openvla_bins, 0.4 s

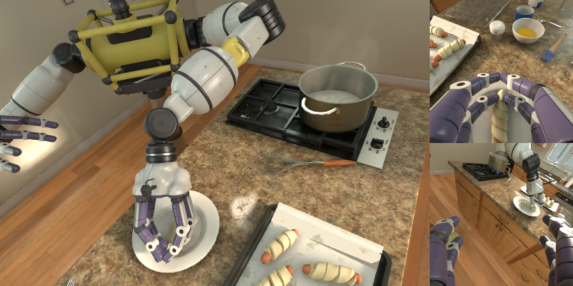R -619 3 888, 94 28 21, 8 40 -91, 202, tips 29 -117 235, 29 116 235, -29 116 235, -29 -116 235. L -133 286 707, 4 100 4, -98 4 20, 0, tips 29 7 236, 29 -13 236, -29 -18 234, -29 18 234. Camera 722, -16 -72 -68

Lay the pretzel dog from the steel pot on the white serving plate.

128 128 128 128 128 128 255 128 128 128 128 128 128 128 128 128 128 128 128 127 126 126 128 128 128 29 128 151 131 128 102 131 128 109 130 128 148 130
